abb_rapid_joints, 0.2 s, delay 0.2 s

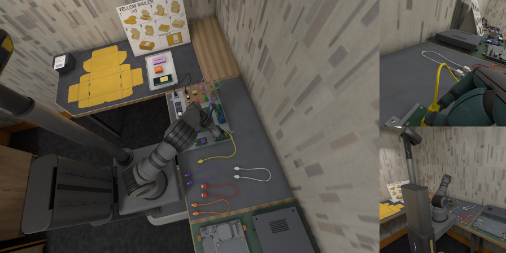R joints -14 50 36 106 96 -84 15, 457 160 38, 57 -8 -82, 5 -99 13, 1, tips 17 30 104, 13 49 106, 5 38 53. Torso joints 531. Base. Camera 312 -133 903, -2 41 -91, 97 -22 -12
MoveAbsJ [-13.9,50.4,36.5,106.4,95.8,-84.3,15.0], vmax, fine, tool0;
g_MoveTo 1.0;
Set_thumb [16.9,29.8,103.6];
Set_index [13.1,48.9,106.5];
Set_middle [5.2,37.9,53.1];
Set_torso [530.7];
Set_base [0.0,0.0,0.0];

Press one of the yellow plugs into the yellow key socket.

MoveAbsJ [-12.7,48.4,37.6,106.7,97.5,-83.9,15.1], vmax, fine, tool0;
g_MoveTo 3.5;
Set_thumb [17.5,27.5,103.9];
Set_index [13.0,50.8,106.7];
Set_middle [5.2,37.9,53.0];
Set_base [0.0,0.1,0.0];
